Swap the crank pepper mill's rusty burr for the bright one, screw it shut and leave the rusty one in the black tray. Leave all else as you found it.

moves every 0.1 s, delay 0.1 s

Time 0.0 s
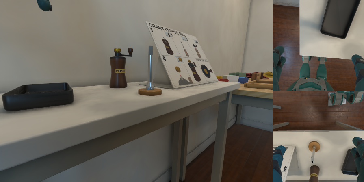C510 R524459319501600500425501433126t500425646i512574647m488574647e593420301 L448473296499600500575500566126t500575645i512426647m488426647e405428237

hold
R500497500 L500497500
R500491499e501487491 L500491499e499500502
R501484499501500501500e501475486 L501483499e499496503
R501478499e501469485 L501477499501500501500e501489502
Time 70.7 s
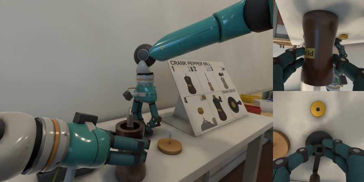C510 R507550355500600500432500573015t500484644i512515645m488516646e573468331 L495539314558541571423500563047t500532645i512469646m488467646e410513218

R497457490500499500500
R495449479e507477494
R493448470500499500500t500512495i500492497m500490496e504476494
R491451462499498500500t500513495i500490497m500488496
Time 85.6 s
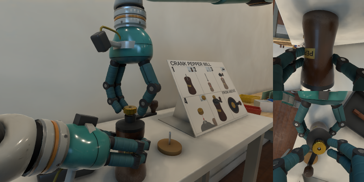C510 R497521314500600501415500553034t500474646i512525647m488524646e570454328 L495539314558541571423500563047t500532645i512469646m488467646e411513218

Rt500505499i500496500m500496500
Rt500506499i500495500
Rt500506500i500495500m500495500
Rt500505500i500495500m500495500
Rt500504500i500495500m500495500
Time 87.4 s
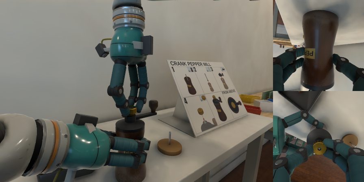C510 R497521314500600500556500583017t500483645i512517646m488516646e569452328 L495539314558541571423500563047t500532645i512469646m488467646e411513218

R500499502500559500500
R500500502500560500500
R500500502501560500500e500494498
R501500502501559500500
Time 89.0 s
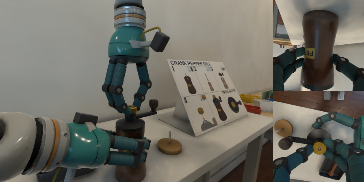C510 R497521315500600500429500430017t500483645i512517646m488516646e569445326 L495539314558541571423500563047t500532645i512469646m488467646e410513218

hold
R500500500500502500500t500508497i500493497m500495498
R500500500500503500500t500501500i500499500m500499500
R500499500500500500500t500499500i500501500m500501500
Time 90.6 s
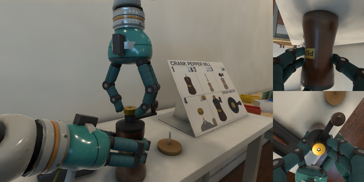C510 R497521314500600500595500469032t500475645i512524647m488524646e569449327 L495539314558541571423500563047t500532645i512469646m488467646e411513218

R500501499500440500500
R500500499500441500500e500502501
R500500500500441499500
R500500500500440499500
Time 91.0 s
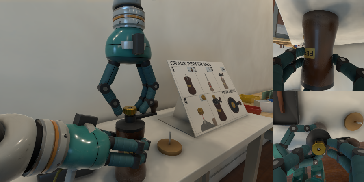C510 R497521314500600500584500555032t500475645i512524647m488524646e569450328 L495539314558541571423501563047t500532645i512469646m488467646e410512218

R500499499499440500500e501502500
R501500499499441500500
R501500500500441500500
R501501501500440499500
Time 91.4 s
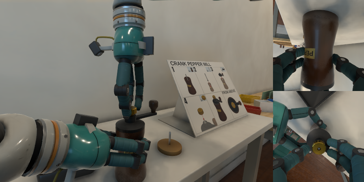C510 R497521314500600500509500600032t500475645i512524647m488524646e569452328 L495539314558541571423500563047t500532645i512469646m488467646e410513218

R500500501500440500500e500501500
R500500500500440500500
R501500500500445500500
R500500500500465499500
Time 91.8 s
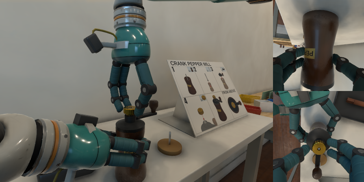C510 R497521314500600500428500569032t500475645i512524647m488524646e570453328 L495539314558541571423500563047t500532645i512469646m488467646e410513218

R500500501 Lt500468488
R500500500500498500500
R500500500
Rt500504500i500496500m500496500
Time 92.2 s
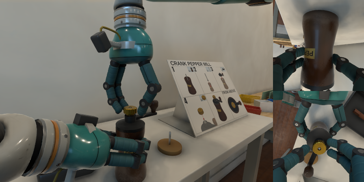C510 R497521314500600500415500553032t500475645i512524647m488524646e570454328 L495539314558541571423501563047t500532645i512469646m488467646e411513218

Rt500505500i500495500
Rt500505500i500495500m500496500
Rt500505500i500495500m500496500
Rt500504500i500495500m500496500
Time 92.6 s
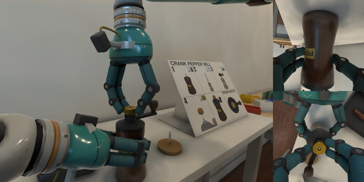C510 R497521314500600500415500553023t500480645i512520647m488520646e570454329 L495539314558541571423500563047t500532645i512469646m488467646e410513218

Rt500501500i500499500m500501500
Rt500505498i500496498m500497499
Rt500511496i500491497m500493498
R500500500500504500500t500515493i500488495m500490496
R500500500500525500500m500491497
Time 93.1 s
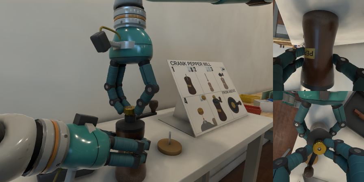C510 R497521314500600500416500554018t500482645i512518646m488517646e570454329 L495539314558541571423500563047t500532645i512469646m488467646e410513218

R499500500500547500500t500511496i500490497m500493498e499495499
R499499500500557501500
R499499501500560501500t500512496i500490497m500492498
R499500501500560500500t500514495i500489496m500491497
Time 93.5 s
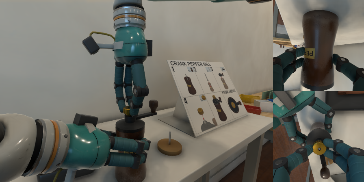C510 R497521314500600500469500595018t500482645i512517646m488517646e569453328 L495539314558541571423500563047t500532645i512469646m488467646e410513218

R499500501500560500500t500516494i500488496m500490497e499495499
R499500501500560500500t500517493i500487495m500490496
R500500501500560500500
R500500501501560500500i500488496e499496499
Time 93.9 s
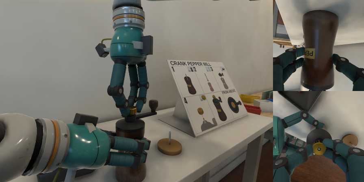C510 R497521314500600500556500583017t500482645i512516646m488516646e569452328 L495539314558541571423500563047t500532645i512469646m488467646e410513218

R500500501501560500500
R500500501500560500500e500494498
R500500502500559500500
R500500502500559500500
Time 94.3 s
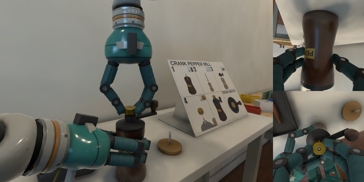C510 R497521314500600500600500508017t500482645i512516646m488516646e569450327 L495539314558541571423500563047t500532645i512469646m488467646e411513218

R501500501500560500500
R501500501500560500500e501494498
R501500501501560500500
R501500501501560500500
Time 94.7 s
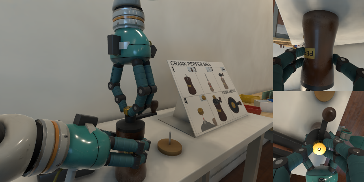C510 R497521314500600499569500427017t500482645i512517647m488516646e569448327 L495539314558541571423500563047t500532645i512469646m488467646e411513218

R501500501500560501500
R502500501500560501500t500515494m500491497e501493497
R501500500500559500500
R501500500500559500500
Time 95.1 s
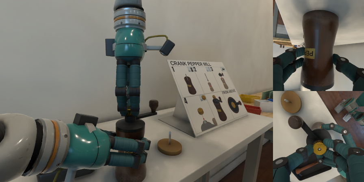C510 R497521315499600500485500401017t500483645i512517647m488517646e569446326 L495539314558541571423500563047t500532645i512469646m488467646e410513218

R501500500500556500500
R501500500500535500500
R500500500500512500500
R500500500500502500500t500512495i500490496m500493497
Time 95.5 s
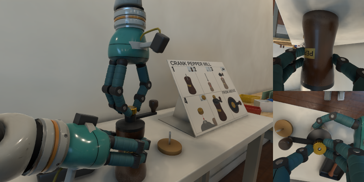C510 R497521315500600500429500429017t500483645i512517647m488517646e569445326 L495539314558541571423500563047t500532645i512469646m488467646e410513218

Rt500509496i500492497m500494498
Rt500507498i500494498m500496499
R500500500500501500500t500502499i500498499m500498499
R500500500500503500500t500499500i500501500m500501500
R500500500500501500500t500498500i500502500m500502500
